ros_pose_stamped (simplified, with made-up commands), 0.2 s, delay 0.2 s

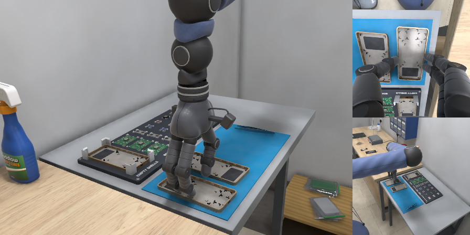R 617 62 41, -1 -1 -100, -12 99 0, 60, tips 0 -41 177, 15 41 178, -15 40 178. Base. Camera 231 508 407, 65 -67 -36, -73 -69 -4
pose: {position: {x: 0.6166, y: 0.0620, z: 0.0406}, orientation: {x: 0.062, y: -0.998, z: 0.002, w: 0.004}}
gripper: {position: 0.0595}
thumb: {thumb_x: 0.0000, thumb_y: -0.0415, thumb_z: 0.1768}
index: {index_x: 0.0152, index_y: 0.0406, index_z: 0.1779}
middle: {middle_x: -0.0152, middle_y: 0.0404, middle_z: 0.1781}
base: {forward: 0.0000, left: 0.0000, turn_left: 0.000}

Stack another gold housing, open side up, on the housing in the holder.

pose: {position: {x: 0.6150, y: 0.0616, z: 0.0313}, orientation: {x: 0.061, y: -0.998, z: 0.002, w: 0.004}}
gripper: {position: 0.0600}
thumb: {thumb_x: 0.0000, thumb_y: -0.0413, thumb_z: 0.1768}
index: {index_x: 0.0152, index_y: 0.0409, index_z: 0.1786}
middle: {middle_x: -0.0152, middle_y: 0.0411, middle_z: 0.1778}
